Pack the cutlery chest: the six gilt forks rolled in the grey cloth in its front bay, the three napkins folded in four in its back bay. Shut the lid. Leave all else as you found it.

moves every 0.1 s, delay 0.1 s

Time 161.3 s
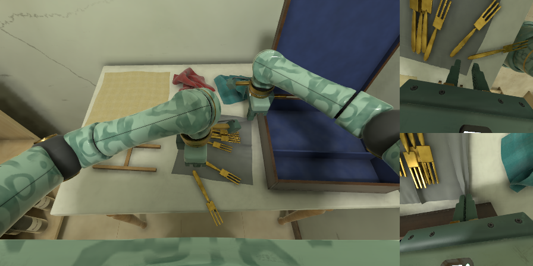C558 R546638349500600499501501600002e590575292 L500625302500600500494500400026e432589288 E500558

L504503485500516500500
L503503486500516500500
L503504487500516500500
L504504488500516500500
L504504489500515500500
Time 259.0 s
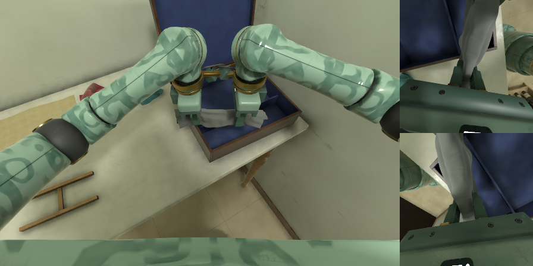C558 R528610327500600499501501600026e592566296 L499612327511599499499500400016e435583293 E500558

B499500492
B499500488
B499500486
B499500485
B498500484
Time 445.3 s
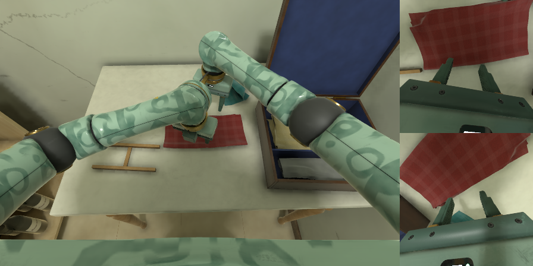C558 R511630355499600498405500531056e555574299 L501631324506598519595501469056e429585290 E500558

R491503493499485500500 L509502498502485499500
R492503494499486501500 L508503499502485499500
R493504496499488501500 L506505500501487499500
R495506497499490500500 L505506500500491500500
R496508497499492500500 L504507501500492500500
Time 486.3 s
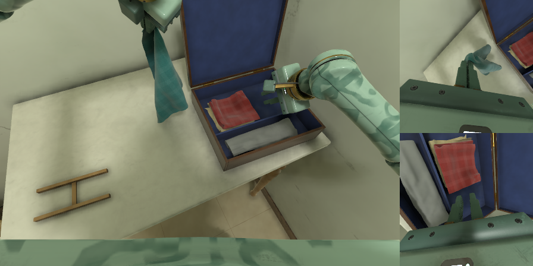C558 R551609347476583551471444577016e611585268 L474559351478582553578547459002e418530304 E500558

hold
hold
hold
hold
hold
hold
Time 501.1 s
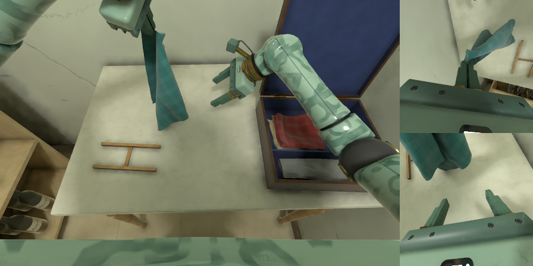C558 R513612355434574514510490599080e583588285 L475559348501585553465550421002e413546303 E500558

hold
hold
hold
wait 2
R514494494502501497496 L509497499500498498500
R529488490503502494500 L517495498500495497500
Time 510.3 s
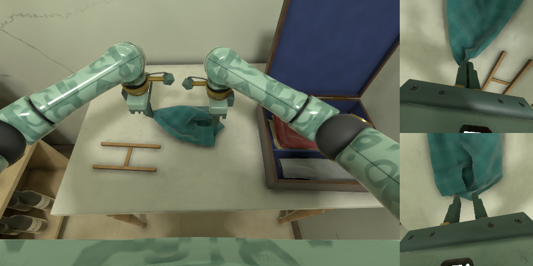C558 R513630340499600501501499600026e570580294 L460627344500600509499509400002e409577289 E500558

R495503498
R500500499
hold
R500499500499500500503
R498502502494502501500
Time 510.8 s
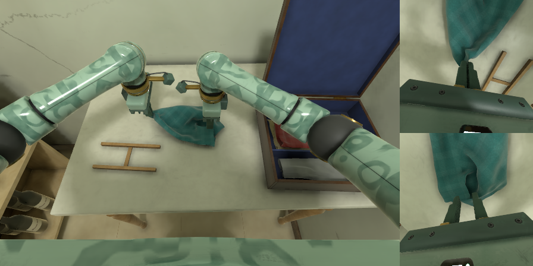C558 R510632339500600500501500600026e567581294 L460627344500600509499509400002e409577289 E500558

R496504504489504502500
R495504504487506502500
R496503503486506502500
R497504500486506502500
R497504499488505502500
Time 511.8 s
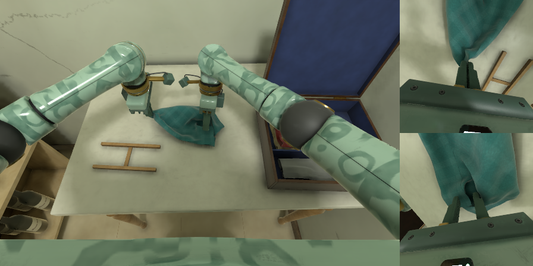C558 R507638340493595469513531594029e551575298 L460627344500600509499509400002e409577289 E500558

R500504498
R500501499500500500497
hold
hold
hold
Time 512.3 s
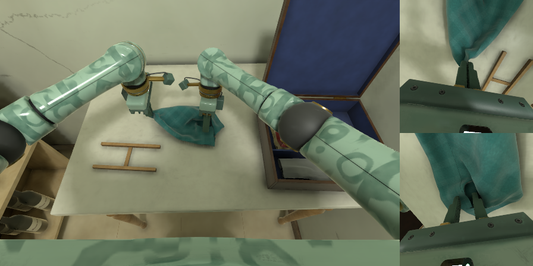C558 R507640340493595469512531594026e550575297 L460627344500600509499509400002e409577289 E500558

R500500499
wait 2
R500499500500500500503
R500499500500500500503
R500499500500500500503
R500500499500500500497
hold
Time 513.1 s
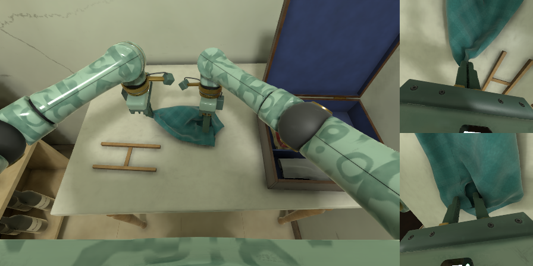C558 R507640340494595469513531594026e550575297 L460627344500600509499509400002e409577289 E500558

hold
hold
R500499500500500500496
R500500498
R500501497500500500496
R501502497
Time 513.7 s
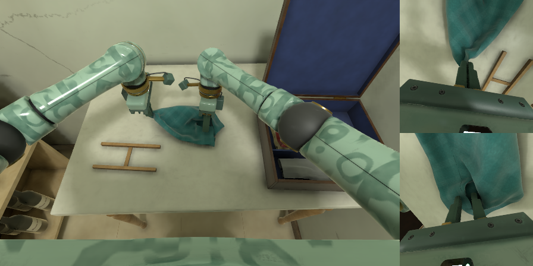C558 R507640339493595469513531594022e551575297 L460627344500600509499509400002e409577289 E500558

R500501497500500501496
R500501497
R500501497500500500496
hold
R500499499500500500497
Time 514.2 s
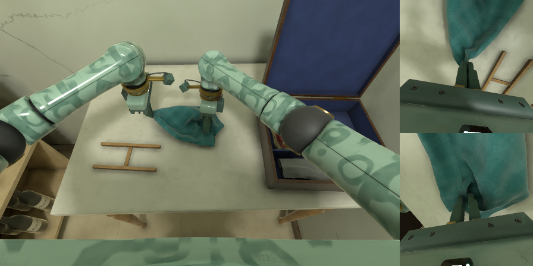C558 R507641338493595469512532594010e552577296 L460627344500600509499509400002e409577289 E500558

hold
R500500500500500500497
hold
hold
hold
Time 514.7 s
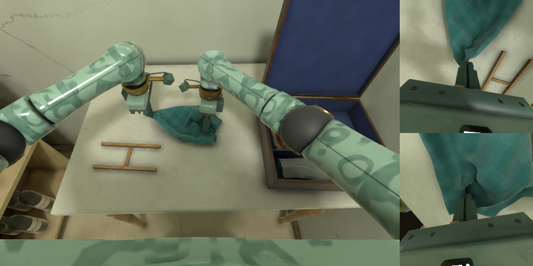C558 R507640338493595469512532594002e552577297 L460627344500600509499509400002e409577289 E500558

hold
R502494500504499499505
R504485500507498499500
R506481499508498499500
R505480499508497499500
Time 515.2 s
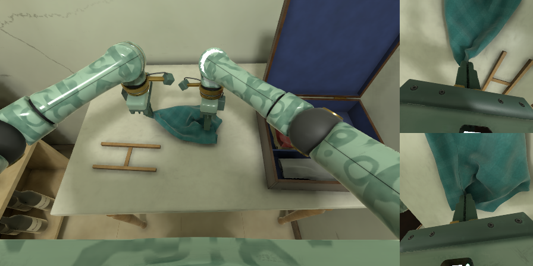C558 R508636338494597476511525596002e556578296 L460627344500600509499509400002e409577289 E500558

R504480499507497499500
R504481500506498499500
R503489500504499500500
R501496499
hold
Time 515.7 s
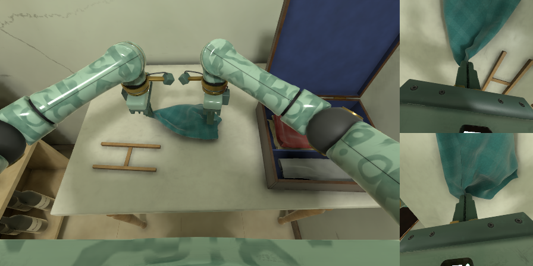C558 R510628338496599486508514599002e565578296 L460627344500600509499509400002e409577289 E500558

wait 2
R500499500
R501498500501499500500 L501498500
R507491501504499499500 L505491500501500500500
R513483502507499499500 L509484499502500500500
R517478502509498499500 L512481499503500500500
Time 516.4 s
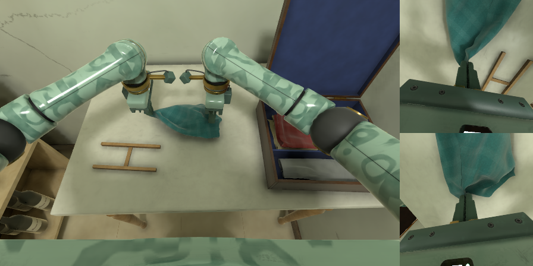C558 R512625338497599490507510599002e567578296 L462624344500600510499510400002e409576289 E500558

R517478502509498499500 L512480499504500500500
R516478503509498499500 L512480499503500500500
R516479503509498499500 L511480500503500500500
R516478503509499499500 L511481500503500500500
R516478503509499499500 L511480499503500500500e505494506
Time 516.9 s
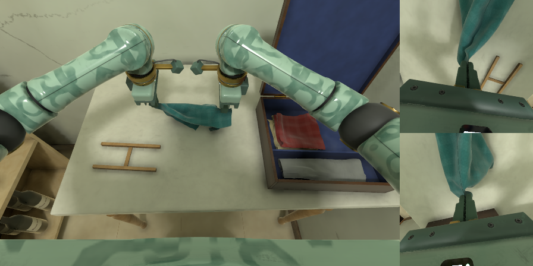C558 R521614340499600508503492600002e579575296 L468614344500599516499516401002e410572293 E500558

R516478502509498498500 L511480499503500500500
R515480502508498498500 L511481499503500500500
R510487501505499499500 L507489499502500500500
hold
hold
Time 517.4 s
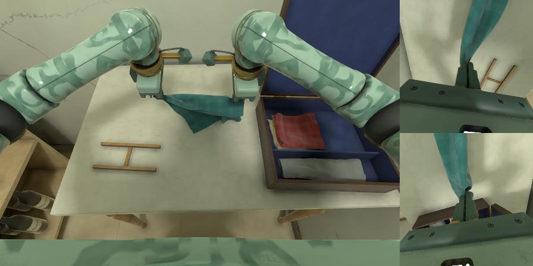C558 R528604341500598521501479598002e588570296 L473606344500598521499521402002e413568296 E500558

hold
hold
hold
hold
hold
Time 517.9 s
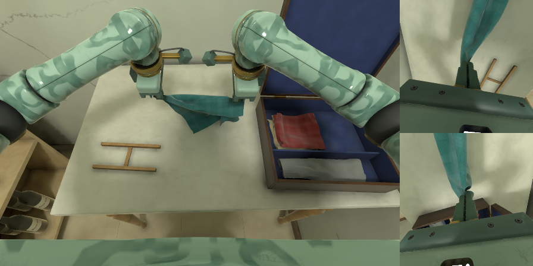C558 R528604341500598521501479598002e588570296 L473606344500598521499521402002e413568296 E500558

hold
hold
hold
hold
hold
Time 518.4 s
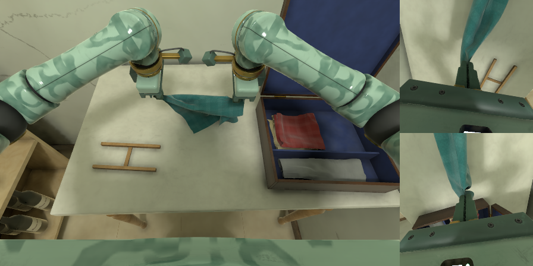C558 R528604341500598521501479598002e588570296 L473606344500598521499521402002e413568296 E500558

hold
hold
hold
hold
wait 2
R500499500500500500509
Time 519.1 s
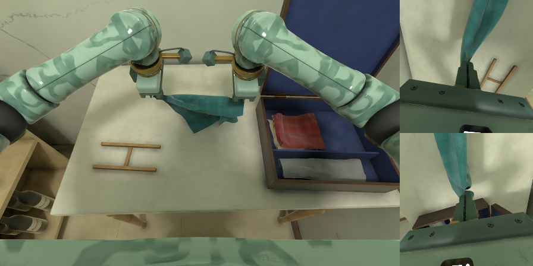C558 R528605341500598521501479598002e588570296 L473606344500598521499521402002e413568296 E500558

hold
R500499500500500500509
R501499499
R502500499
R503500499
R503500500
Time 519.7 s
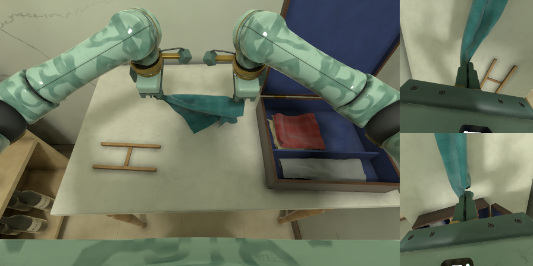C558 R528604341500598521501479598002e589570295 L473606344500598521499521402002e413568296 E500558

R503499500
R503499499e501504497
R503499499e502504497
R503500499
R504500500
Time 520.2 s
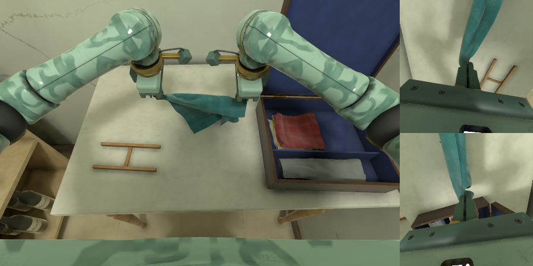C558 R530604341500598521501479598002e590571295 L473606344500598521499521402002e413568296 E500558

L500499500
hold
hold
hold
hold
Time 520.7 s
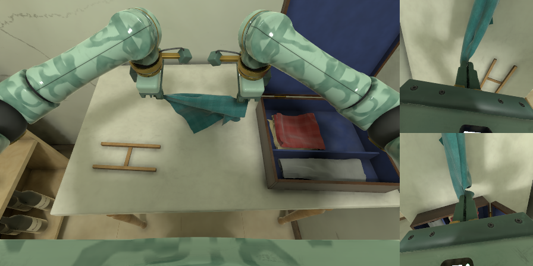C558 R531605341500598521501479598002e590571294 L473606344500598521499521402002e413568296 E500558

hold
hold
hold
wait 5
R499511505 L501511504
R498522510 L502522509499500500500
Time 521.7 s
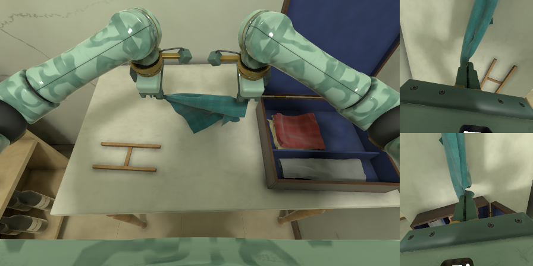C558 R531605341500598521501479598002e590571294 L473606344500598521499521402002e413568296 E500558

R498526511499500500500 L501526510
R499524510 L501524509499500500500
R499521509499500500500 L500521508499500500500
R499519509498500500500 L501518508498500500500
R499517509 L500517508498500500500
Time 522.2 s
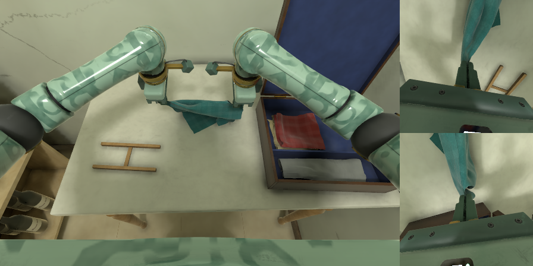C558 R530617347501598518501482598002e585578293 L473618349500598518499518402002e417574295 E500558

R499516509499500500500 L500516507498500500500
R499515508498500501500 L500515506498500500500
R499516507498500501500 L500516506498500500500
R500518508497500500500 L500518507497500500500
R500518509496500500500 L500519507497500500500
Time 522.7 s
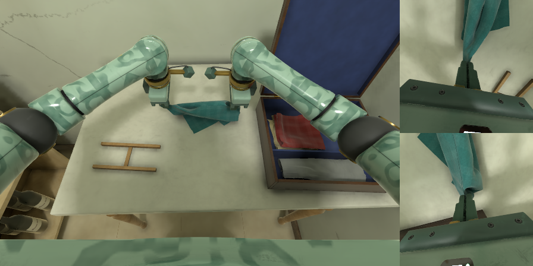C558 R530626352500599514501486599002e580580293 L473628353500599513499513401002e422577295 E500558

R500517509496500500500 L501518505496500500500
R499516507496500500500 L500514504496500500500
R499513505497500500500 L500508502
R500510504498500500500 L500503501
R500507502498500500500 L500501500
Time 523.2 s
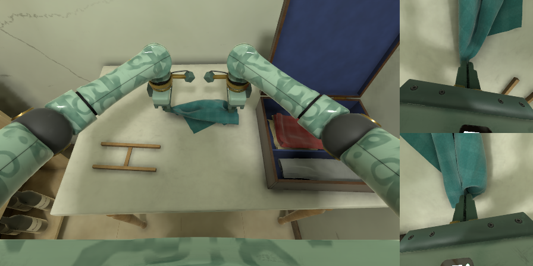C558 R529636356500600506501494600002e573580294 L473636356500600507499507400002e428578296 E500558

R501505501498500500500
R500503500
hold
hold
hold
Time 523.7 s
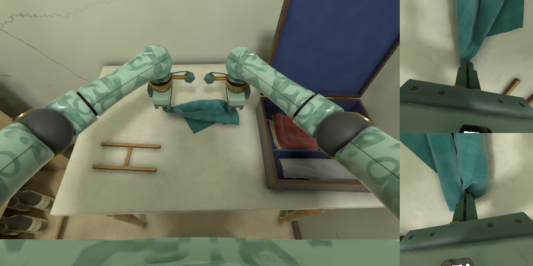C558 R529638357500600504501496600002e570580295 L474637356500600507499507400002e429578296 E500558

R500499500500500500510
hold
hold
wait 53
R500500499500500500497
hold
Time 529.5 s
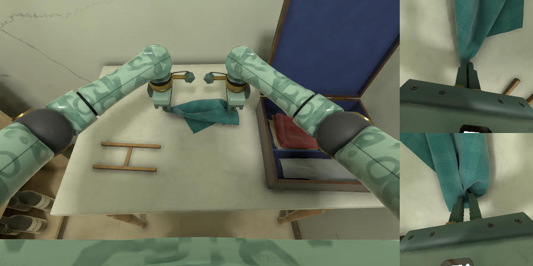C558 R529638357500600504501496600012e570579295 L473637356500600507499507400002e429578296 E500558

R500500500500500500497
hold
hold
R500499499
hold
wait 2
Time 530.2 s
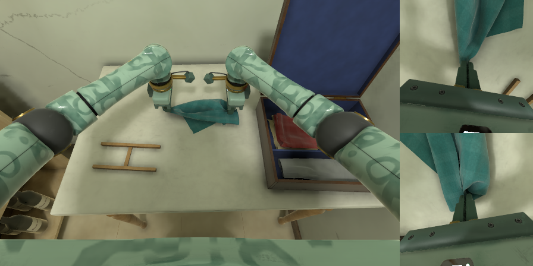C558 R529638357500600504501496600002e570580295 L473637356500600507499507400002e429578296 E500558

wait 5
R500492499502500500497 L501496499501500500500
R500485498504500500500 L501492499502500500500
R500481497505500500500 L501488498502500500500
R501481496505500500505 L501487498502500500500
R500481496504500500500 L501485498503500500500
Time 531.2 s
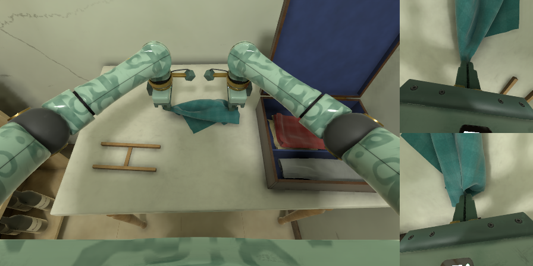C558 R529632356500600510501490600002e574580294 L474633356500600510499510400002e427577296 E500558

R500481497504500500500 L501483498504500500500
R500480497504500500500 L501481498504500500500
R501479496504500500500 L501479497504500500500
R501478495505500500500 L501477497505500500500
R501479495504500499500 L501477496504500500500
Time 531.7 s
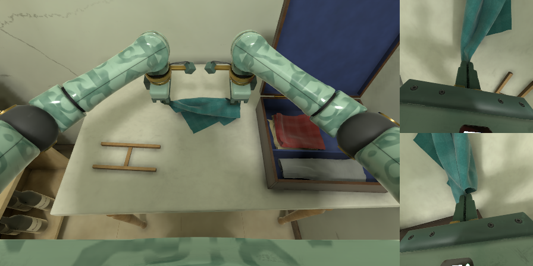C558 R530621354500598518501482598002e580578294 L475623355500598518499518402002e423575296 E500558

R500486497502500500500 L500485497502500500500
R500495499501500500500
hold
hold
hold
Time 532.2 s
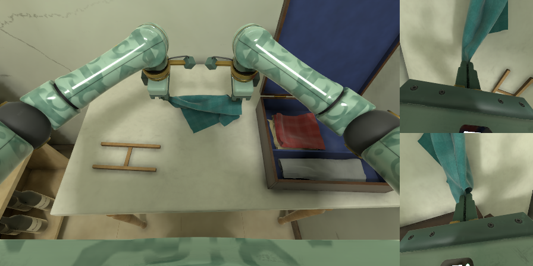C558 R530617353500598521501479598002e582577294 L475618354500598520499520402002e420574296 E500558

hold
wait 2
R500511501498500500500 L500511501499500500500
R500523503496500500500 L499523502497500500500
R500527504496500500500 L498527503495500500500
R500523504496500500500 L498524503495500500500
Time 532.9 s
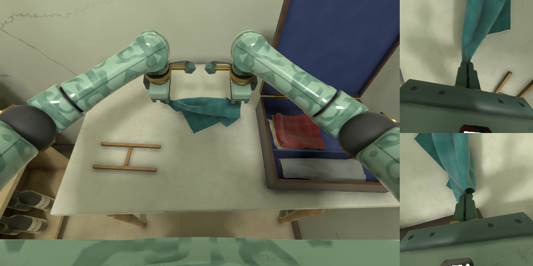C558 R530624354500599517501483599002e581578294 L474625355500599517499517401002e422575295 E500558

R500520504496500500500 L499521502496500500500
R500518504496500500500 L499519502496500500500
R500516504496500500500 L499516502496500500500
R500514504496500500500 L499513501496500500500
R500513504496500500500 L499508500
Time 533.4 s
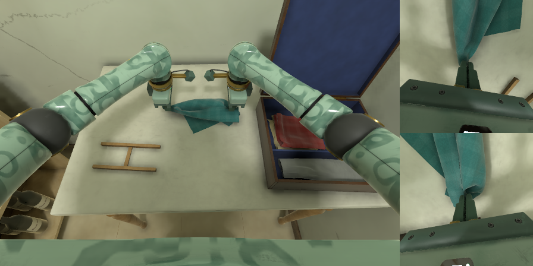C558 R530634356500600509501491600002e574580294 L474636356500600508499508400002e428577295 E500558

R500512504496500500500 L499505500
R500507502
hold
R501500499500500500500
hold
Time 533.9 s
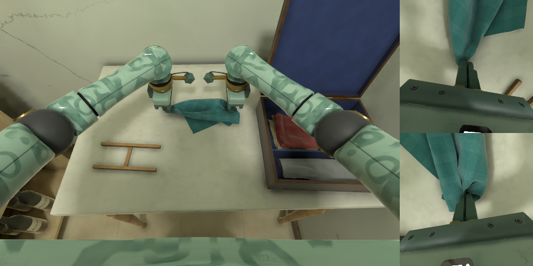C558 R529638358500600504501496600002e570579295 L473638356500600507499507400002e429578295 E500558

R500499500
hold
R500499500500500500522
R500499500
R500497500
R500496499
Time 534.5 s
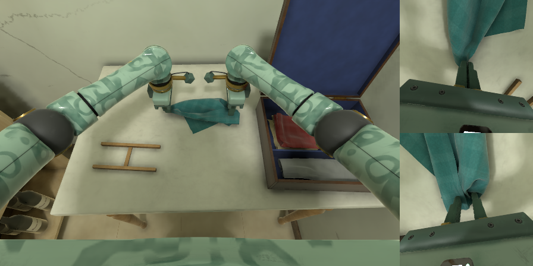C558 R530638358500600504501496600024e569579296 L473638356500600507499507400002e429578295 E500558

R500495499
R500495499
R500495499
R501494496499500500500
R502493492498500500500
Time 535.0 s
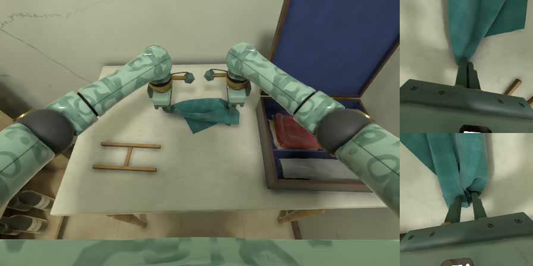C558 R530636358500600504501496600024e570578296 L473638356500600507499507400002e429578295 E500558

R502493490498500500500
R502493491498500500500
R501495494498500500500
hold
hold
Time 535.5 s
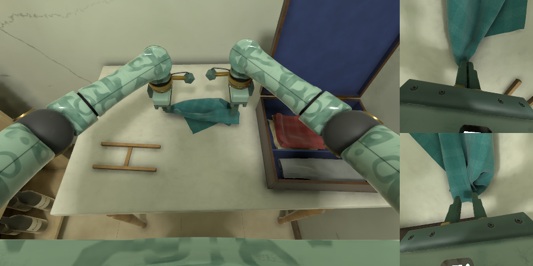C558 R531633354500600501501499600024e573579295 L473638356500600507499507400002e429578296 E500558

hold
R501504498
R501508496
R501510495
R501510496
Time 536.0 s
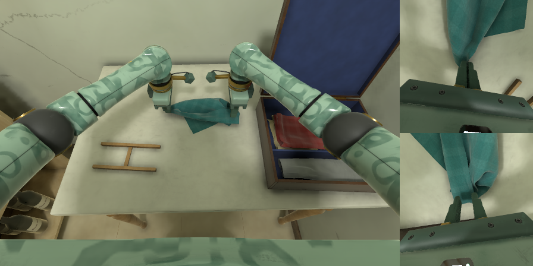C558 R531635353500600500501500600024e573579295 L473638356500600507499507400002e429578295 E500558

R501509497
R500507497
R500506497
R500506498
R500505499
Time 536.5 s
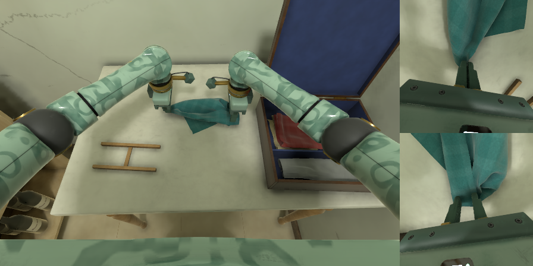C558 R531640352500600500501500600024e574582293 L473638356500600507499507400002e429578295 E500558

R500504499
R500503499
R500503499
hold
hold
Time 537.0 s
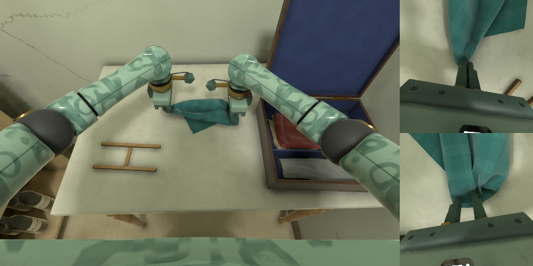C558 R531641352500600501501499600024e573582293 L473638356500600507499507400002e429578296 E500558

hold
R500502499500500500496
hold
R501502500
hold
hold
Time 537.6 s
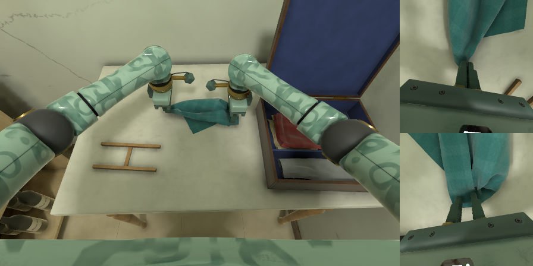C558 R531641352500600501501499600020e573582293 L473638356500600507499507400002e429578296 E500558

hold
R500502499499500500496
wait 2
R501502498
R501502497500500500496
R500502498
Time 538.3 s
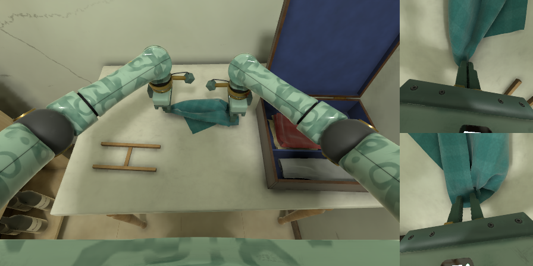C558 R531641352500600501501499600012e573582293 L473638356500600507499507400002e429578296 E500558

R500502500
hold
R500502500499500500497
R501502499499500500497
R501502498500500500497
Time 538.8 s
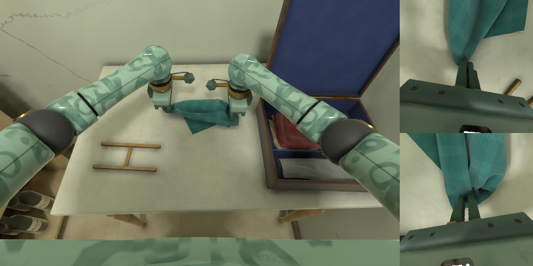C558 R531641352500600500501500600009e573582293 L473638356500600507499507400002e429578296 E500558

hold
R500502499499500500497
hold
hold
hold
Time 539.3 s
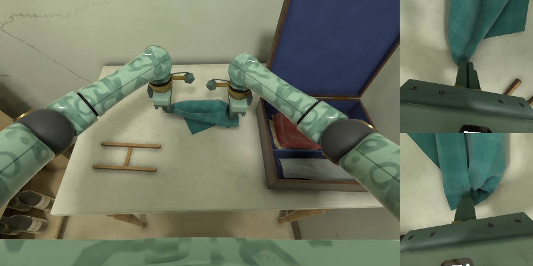C558 R531641352500600500501500600000e573582293 L473638356500600507499507400002e429578296 E500558

R500496499501500500500
R500491499502500500527
R500491498502500500500
R501494497
R500496497501500500500
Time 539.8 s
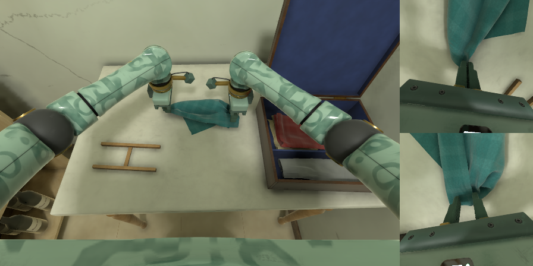C558 R531639351500600503501497600027e575582292 L473638356500600507499507400002e429578295 E500558

R499497497
R500500495
R500504494
R501505496
R500505499
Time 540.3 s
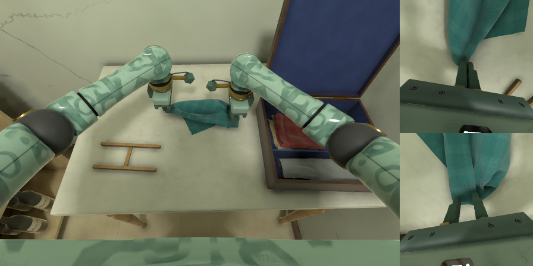C558 R531639349500600503501497600027e577583291 L473638356500600507499507400002e429578296 E500558

R500505500
R500505499
R500504499
R500504499
hold
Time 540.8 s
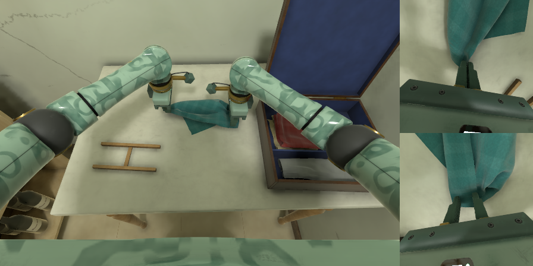C558 R531641349500600503501497600027e576584291 L473638356500600507499507400002e429578296 E500558

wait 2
R500502500500500500496
hold
R500503499
hold
R500503499500500500496
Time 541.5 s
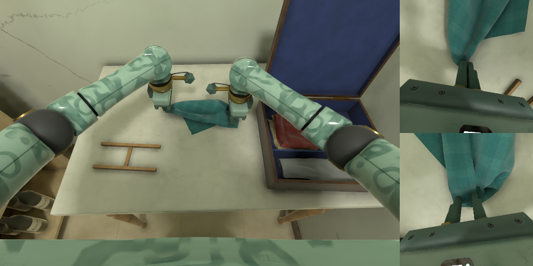C558 R531642349500600504501496600023e576584291 L473638356500600507499507400002e429578296 E500558

hold
R501503498
hold
hold
hold
hold
